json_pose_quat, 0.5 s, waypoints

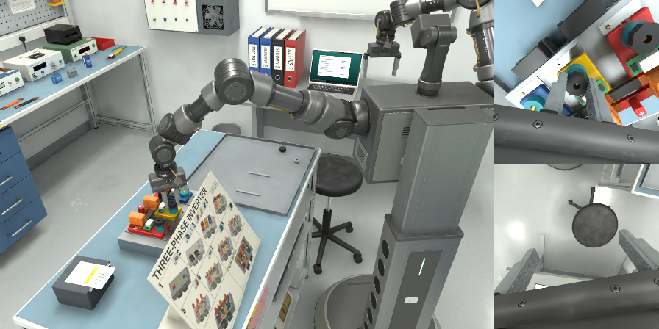R 456 -3 347, 0 0 -100, 0 100 0, 110. L -5 814 106, 0 -1 -100, -32 95 -1, 26. Base. Camera -1037 593 928, 83 -3 -55, -5 -100 -3
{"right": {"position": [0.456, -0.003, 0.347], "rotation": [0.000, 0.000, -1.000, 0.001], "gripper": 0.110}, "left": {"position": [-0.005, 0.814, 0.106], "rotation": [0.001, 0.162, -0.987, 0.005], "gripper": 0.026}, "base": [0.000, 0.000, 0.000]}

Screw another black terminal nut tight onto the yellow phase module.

{"right": {"position": [0.456, -0.003, 0.348]}, "left": {"position": [-0.005, 0.814, 0.107], "rotation": [0.004, -0.417, -0.909, 0.004], "gripper": 0.000}, "base": [0.000, 0.000, 0.001]}
